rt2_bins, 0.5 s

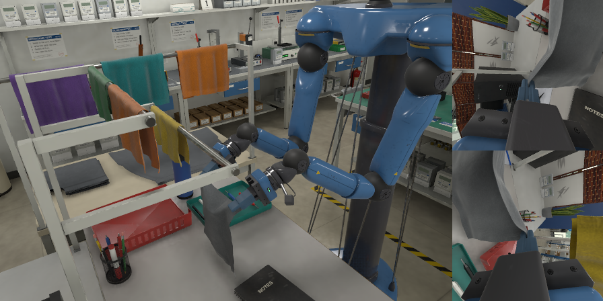R 629 -156 273, 89 7 -45, 45 -2 89, 2. L 641 41 273, 88 -17 -44, -44 3 -90, 2. Base. Camera 1057 674 834, -48 -76 -45, -83 56 -5

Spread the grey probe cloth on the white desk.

0 151 127 130 127 121 128 248 151 126 130 127 121 128 251 128 128 128
